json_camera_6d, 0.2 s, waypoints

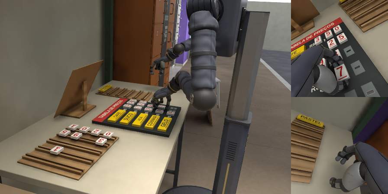R 72 -156 1626, -25 95 17, -84 -30 45, 43, tips 15 18 125, 24 75 126, 6 76 125, -10 40 66, -22 39 59. L 87 51 1309, 0 86 51, 96 15 -25, 34, tips 15 -21 125, 24 -70 126, 6 -70 125, -10 -43 56, -22 -42 51. Base. Camera 1344, 6 -95 -32
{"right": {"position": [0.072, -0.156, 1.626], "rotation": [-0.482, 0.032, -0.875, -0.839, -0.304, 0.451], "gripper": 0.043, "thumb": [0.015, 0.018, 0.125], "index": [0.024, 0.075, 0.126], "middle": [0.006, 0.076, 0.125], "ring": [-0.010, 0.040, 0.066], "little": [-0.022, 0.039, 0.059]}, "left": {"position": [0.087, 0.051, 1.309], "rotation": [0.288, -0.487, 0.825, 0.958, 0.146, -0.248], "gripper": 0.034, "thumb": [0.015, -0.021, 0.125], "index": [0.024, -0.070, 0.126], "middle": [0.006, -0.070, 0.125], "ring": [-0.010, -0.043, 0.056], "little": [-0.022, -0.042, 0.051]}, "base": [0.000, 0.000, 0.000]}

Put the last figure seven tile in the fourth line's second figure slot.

{"right": {"position": [0.072, -0.156, 1.626], "rotation": [-0.482, 0.032, -0.875, -0.839, -0.304, 0.451], "gripper": 0.043, "thumb": [0.015, 0.018, 0.125], "index": [0.024, 0.075, 0.126], "middle": [0.006, 0.076, 0.125], "ring": [-0.010, 0.040, 0.066], "little": [-0.021, 0.039, 0.060]}, "left": {"position": [0.087, 0.052, 1.309], "rotation": [0.287, -0.487, 0.825, 0.958, 0.143, -0.249], "gripper": 0.037, "thumb": [0.015, -0.019, 0.125], "index": [0.024, -0.072, 0.126], "middle": [0.006, -0.072, 0.125], "ring": [-0.010, -0.043, 0.056], "little": [-0.021, -0.042, 0.051]}, "base": [0.000, 0.000, 0.000]}
